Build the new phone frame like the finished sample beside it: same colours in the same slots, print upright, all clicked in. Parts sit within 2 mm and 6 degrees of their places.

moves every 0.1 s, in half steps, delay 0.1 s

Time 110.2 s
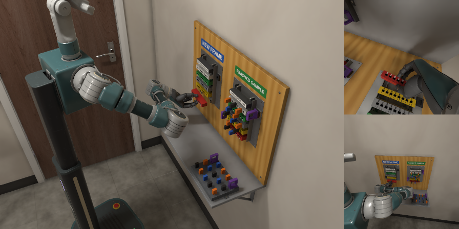C538 R526728565598481499519598508016t515530624i524561625m507561625r490543556l478542551e496706491

R506494509484494502500
R506494509492496500500
R506494507496498501500
R503496505
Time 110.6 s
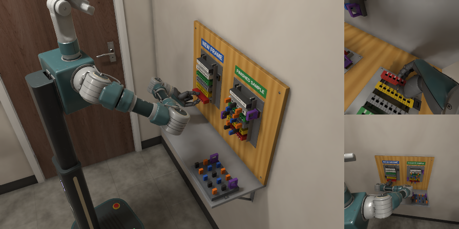C538 R528727568598482505518598498016t515530624i524561625m507561625r490543556l478542551e498704493

hold
hold
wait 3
R503498503502502501500
R510500506505504503500
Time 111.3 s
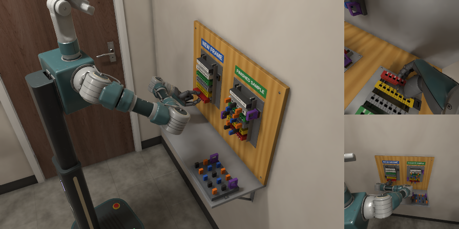C538 R529727568598483505517599498016t515530624i524561625m507561625r490543556l478542551e498703493

R510500508503504503500
R505498505
R503498503
R503498503
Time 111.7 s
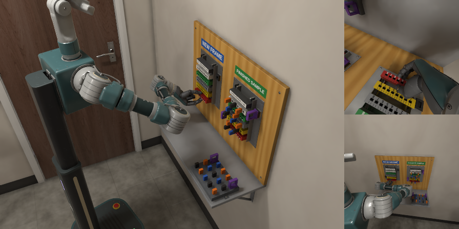C538 R531727569599485503515599499016t515530624i524561625m507561625r490543556l478542551e498703494

R505498503
R503498503
hold
R500498502
